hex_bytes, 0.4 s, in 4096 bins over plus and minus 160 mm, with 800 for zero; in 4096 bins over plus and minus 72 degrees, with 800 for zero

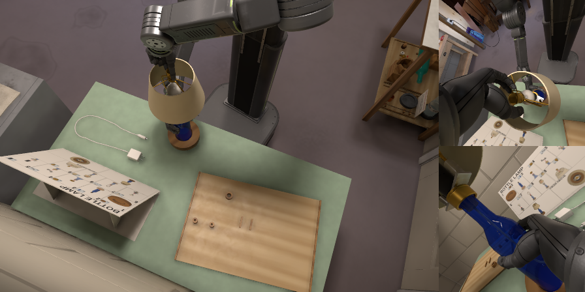R -108 996 503, 68 3 -73, -73 0 -68, 47, tips 13 7 104, 18 66 105, 4 67 105, -11 68 102, -23 71 92. L -116 700 513, 11 95 -30, 33 -32 -89, 37, tips 12 -14 104, 20 -64 105, 6 -64 105, -8 -34 55, -18 -33 50. Base. Camera 1126, 2 92 39, 100 -2 0

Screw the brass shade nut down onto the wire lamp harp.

8008008008008008009917F18008018008008007F27FF7FE80E7FE8037F77F27FC80E7E67FF7FC97339A890800800800800800800800800800800800800800800800800800800
